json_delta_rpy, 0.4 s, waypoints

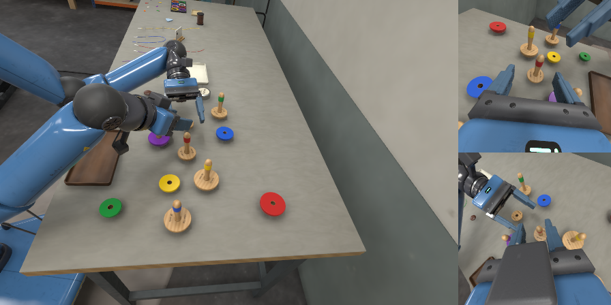R 593 252 161, 39 69 -61, 87 -49 0, 42. L 597 326 98, 35 -82 -45, -92 -39 -1, 78. Camera 705 -186 558, 4 67 -74, 99 9 14

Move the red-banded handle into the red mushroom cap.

{"right": {"position": {"x": 4.9, "y": -3.6, "z": -20.9}, "rotation": {"roll": 0.0, "pitch": 0.0, "yaw": -0.5}}, "left": {"position": {"x": -8.2, "y": 1.4, "z": -24.1}, "rotation": {"roll": 0.7, "pitch": 0.9, "yaw": -2.9}}}
